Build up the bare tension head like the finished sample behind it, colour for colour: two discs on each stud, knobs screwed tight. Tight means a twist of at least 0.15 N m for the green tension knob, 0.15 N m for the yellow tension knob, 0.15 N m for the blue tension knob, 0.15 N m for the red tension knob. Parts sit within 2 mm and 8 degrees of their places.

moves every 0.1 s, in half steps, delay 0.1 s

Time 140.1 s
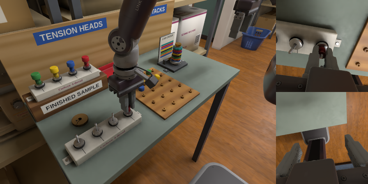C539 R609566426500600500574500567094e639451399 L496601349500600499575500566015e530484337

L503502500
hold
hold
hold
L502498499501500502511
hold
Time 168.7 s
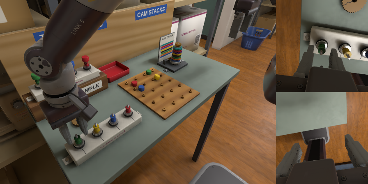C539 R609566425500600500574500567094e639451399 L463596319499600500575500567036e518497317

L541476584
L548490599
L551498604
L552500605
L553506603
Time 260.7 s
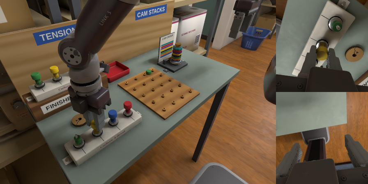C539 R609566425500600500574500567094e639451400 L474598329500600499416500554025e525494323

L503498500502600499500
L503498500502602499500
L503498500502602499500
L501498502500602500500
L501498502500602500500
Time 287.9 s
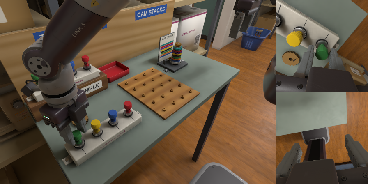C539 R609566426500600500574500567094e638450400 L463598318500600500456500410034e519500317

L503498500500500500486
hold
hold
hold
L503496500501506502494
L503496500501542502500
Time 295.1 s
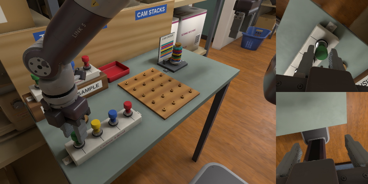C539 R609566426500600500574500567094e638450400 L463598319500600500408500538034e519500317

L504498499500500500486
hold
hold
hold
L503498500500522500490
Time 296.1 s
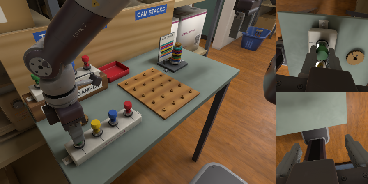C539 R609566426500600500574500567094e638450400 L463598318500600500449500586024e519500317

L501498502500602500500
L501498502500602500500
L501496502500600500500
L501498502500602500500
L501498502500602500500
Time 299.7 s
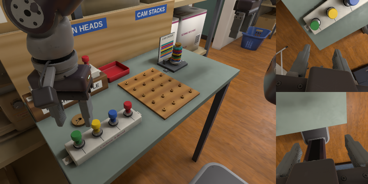C539 R609566425500600500574500567094e638450400 L470574310500600500600500498050e529480313

L508494497
hold
hold
hold
hold
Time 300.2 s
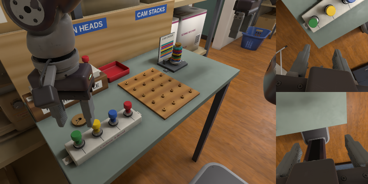C539 R609566426500600500574500567094e638450400 L471573309500600500600500498050e530479312

hold
hold
hold
hold
hold
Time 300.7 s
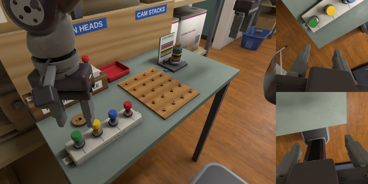C539 R609566425500600500574500567094e638450400 L471573309500600500600500498050e530479312

done
